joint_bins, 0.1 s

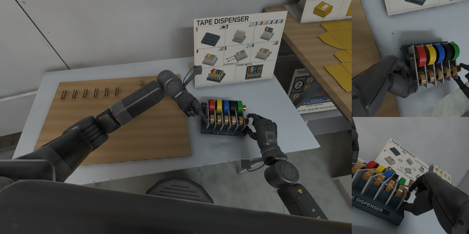R joints -23 34 -10 117 -59 -14 92, 409 -245 64, 70 17 -69, 70 3 72, 18, tips 15 24 125, 15 70 125, 7 44 74, -10 40 65, -22 39 59. L joints 41 17 -53 90 60 -76 82, 410 -66 63, -50 -69 -52, -69 -4 72, 15, tips 15 -26 124, 15 -68 125, 6 -44 73, -10 -40 66, -22 -39 59. Torso joints 298. Base. Head 7 58. Camera 76 7 622, 50 7 -86, 12 -99 -1

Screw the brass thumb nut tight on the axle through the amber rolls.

128 128 128 128 128 128 128 40 128 131 128 128 127 128 128 128 128 128 128 128 128 128 128 128 128 128 128 128 128 128 32 128 125 128 128 130 128 128 128 128 128 128 128 128 128 128 128 128 128 128 128 128
